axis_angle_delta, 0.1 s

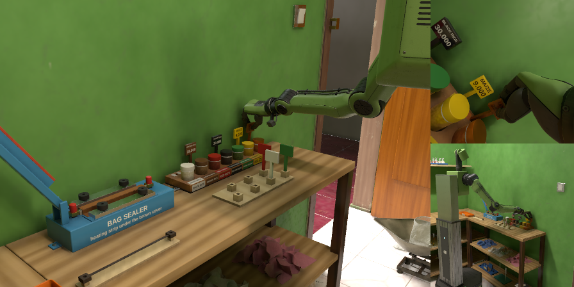R 628 -519 914, 35 -48 -80, 91 -2 41, 4, tips 14 36 124, 24 55 126, 7 55 126, -10 43 56. Base. Camera 7 845 1320, 47 -83 -30, -87 -49 1

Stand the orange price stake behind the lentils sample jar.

position: 0.2 -0.1 -0.4; rotation: -0.05 -0.91 0.41 2.3; gripper: 0.0; thumb: 0.1 0.9 -0.2; index: -0.1 -0.5 -0.3; middle: -0.1 -0.7 -0.4; ring: 0.0 0.0 0.0
base: 0.0 0.0 0.0
